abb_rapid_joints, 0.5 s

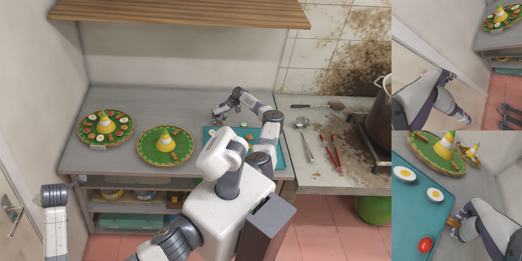R joints 67 68 -77 47 126 -66 -76, 556 -584 16, -1 0 -100, 73 68 0, 7, tips 15 30 124, 15 61 125, 7 44 72, -9 40 64, -21 39 58. L joints 43 68 -10 117 68 -96 29, 492 386 245, 0 0 -100, -100 0 0, 96, tips 15 12 123, 21 -106 124, 4 -106 125, -13 -107 122, -28 -104 102. Torso joints 628. Base. Camera -299 550 1268, 49 -54 -68, -72 -70 4
T_ROB_R: MoveAbsJ [67.4,67.8,-77.0,47.1,125.7,-65.9,-76.2], vmax, fine, tool0;
T_ROB_R: g_MoveTo 7.4;
T_ROB_R: Set_thumb [15.1,30.0,124.0];
T_ROB_R: Set_index [15.4,61.1,125.4];
T_ROB_R: Set_middle [6.5,43.7,72.4];
T_ROB_R: Set_ring [-9.4,40.0,64.4];
T_ROB_R: Set_little [-20.9,39.3,57.9];
T_ROB_L: MoveAbsJ [42.6,67.8,-10.2,116.9,68.4,-96.3,28.9], vmax, fine, tool0;
T_ROB_L: g_MoveTo 96.0;
T_ROB_L: Set_thumb [15.0,12.0,123.1];
T_ROB_L: Set_index [21.1,-105.7,124.2];
T_ROB_L: Set_middle [4.0,-106.2,125.3];
T_ROB_L: Set_ring [-12.6,-106.9,121.5];
T_ROB_L: Set_little [-28.2,-104.4,102.2];
Set_torso [627.7];
Set_base [0.0,0.0,0.0];

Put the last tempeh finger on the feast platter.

T_ROB_R: MoveAbsJ [72.9,66.2,-77.8,48.5,120.8,-64.4,-65.9], vmax, fine, tool0;
T_ROB_R: g_MoveTo 0.0;
T_ROB_R: Set_thumb [16.1,36.7,122.5];
T_ROB_R: Set_index [16.2,55.6,123.9];
T_ROB_R: Set_middle [6.6,43.8,67.4];
T_ROB_R: Set_ring [-9.9,40.4,60.6];
T_ROB_R: Set_little [-20.9,39.3,55.1];
T_ROB_L: MoveAbsJ [42.6,67.7,-10.3,116.8,68.3,-96.3,28.8], vmax, fine, tool0;
Set_base [-0.1,0.0,0.0];
